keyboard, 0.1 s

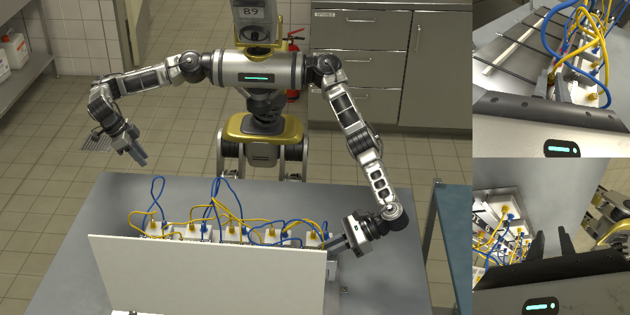R -323 1040 1505, 48 88 2, -3 -1 100, 28. L 197 1136 1183, -88 46 -9, -11 -1 99, 15. Base. Camera 1240, -2 57 82, 100 4 0

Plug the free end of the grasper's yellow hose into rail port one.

L> x15
